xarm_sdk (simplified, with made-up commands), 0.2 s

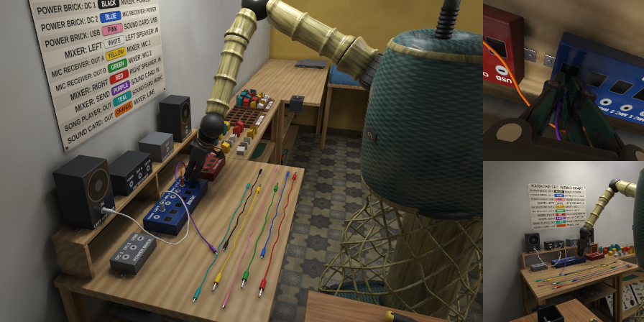R 734 -302 75, 35 -17 -92, 41 91 -1, 9. Base. Camera 741 909 762, -14 -87 -46, -99 15 2
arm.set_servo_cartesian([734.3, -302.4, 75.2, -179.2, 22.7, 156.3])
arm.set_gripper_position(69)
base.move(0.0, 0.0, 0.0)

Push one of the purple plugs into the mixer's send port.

arm.set_servo_cartesian([734.5, -302.8, 76.6, -179.2, 22.0, 156.4])
arm.set_gripper_position(36)
base.move(0.1, 0.0, 0.0)
